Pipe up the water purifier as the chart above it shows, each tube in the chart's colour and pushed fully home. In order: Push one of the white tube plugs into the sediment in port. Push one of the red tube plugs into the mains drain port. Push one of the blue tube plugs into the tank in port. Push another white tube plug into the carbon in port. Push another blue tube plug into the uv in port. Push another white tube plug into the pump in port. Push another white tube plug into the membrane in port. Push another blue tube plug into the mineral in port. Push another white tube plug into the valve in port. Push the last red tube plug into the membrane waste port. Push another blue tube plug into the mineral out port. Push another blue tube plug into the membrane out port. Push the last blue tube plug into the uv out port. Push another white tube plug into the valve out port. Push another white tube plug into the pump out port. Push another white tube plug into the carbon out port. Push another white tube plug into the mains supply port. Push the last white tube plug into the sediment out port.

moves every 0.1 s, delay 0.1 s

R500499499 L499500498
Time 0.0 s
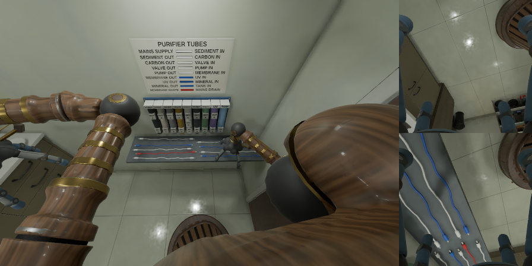C552 R554717369500600500409500458196t500390679i609500679m500609679r391500679e619652286 L342622297500600500591500542195t500610679i610500679m500390679r390500679e438574327 E474552

B500501497
B498505489
R499499498 B497510479
B496515468
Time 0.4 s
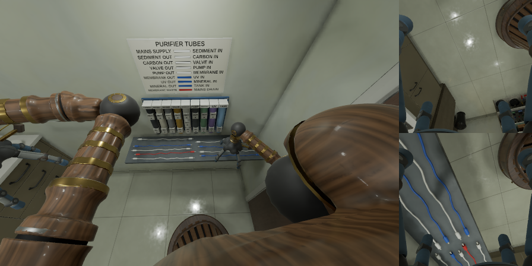C552 R554718368500600499409500458196t500390679i609500679m500609679r391500679e618652287 L341622297500600500591500542195t500610679i610500679m500390679r390500679e437574326 E474552

B495519459
B493523450
B492527442
B492530435
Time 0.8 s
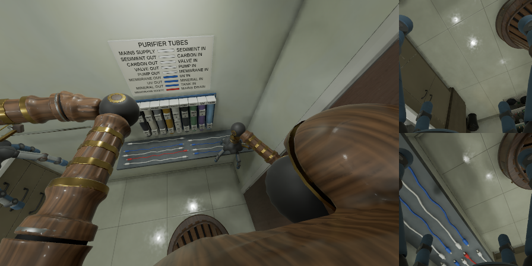C552 R554717368500600500409500457196t500390679i609500679m500609679r391500679e618652290 L341622297500600500591500542195t500610679i610500679m500390679r390500679e436574326 E474552

B492532430
B492534427
B491535424
B491535423
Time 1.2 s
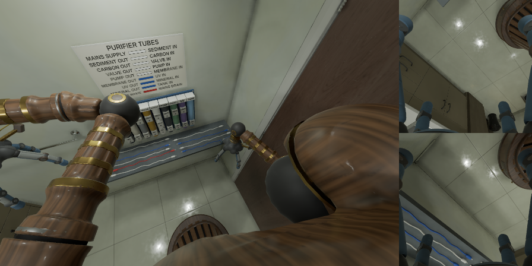C552 R554717369500600500409500457196t500390679i609500679m500609679r391500679e618652291 L341622297500600500591500542195t500610679i610500679m500390679r390500679e436574326 E474552

B491535424
B492534426
B492532429
B492530435
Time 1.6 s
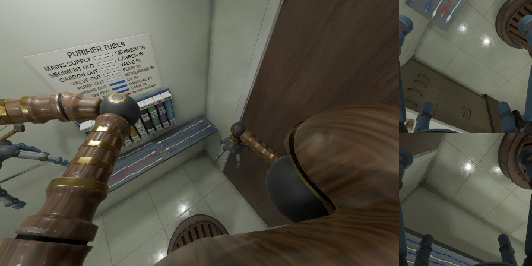C552 R554717369500600500409500458196t500390679i609500679m500609679r391500679e618652291 L341622297500600500591500542195t500610679i610500679m500390679r390500679e436574327 E474552

B492527441
B494523448
B495519457
B495515467
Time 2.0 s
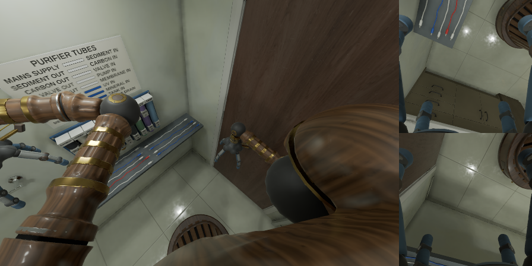C552 R554717369500600500409500458196t500390679i609500679m500609679r391500679e619652290 L342622298500600500591500542195t500610679i610500679m500390679r390500679e438574327 E474552

L500500499 B496511477
B498506487
hold
hold
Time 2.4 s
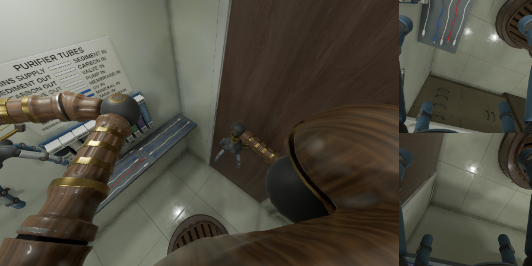C552 R554717369500600500409500458196t500390679i609500679m500609679r391500679e619652287 L342622298500600500591500542195t500610679i610500679m500390679r390500679e439574327 E474552

hold
hold
hold
hold
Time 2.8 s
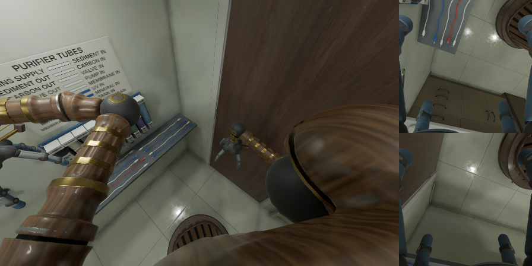C552 R554717369500600500409500457196t500390679i609500679m500609679r391500679e619652286 L342622297500600500591500542195t500610679i610500679m500390679r390500679e438574326 E474552

Li502500500r498500500
Li510500496r490500496
Li521500490r479500490
Li523500487r477500487
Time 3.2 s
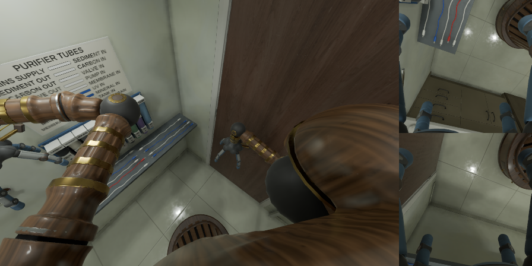C552 R554717369500600500409500457196t500390679i609500679m500609679r391500679e619652287 L342622297500600500591500542195t500610679i616500677m500390679r384500677e438574327 E474552

Li523500485r477500485
Li516500488r484500488
Li510500492r490500492
hold
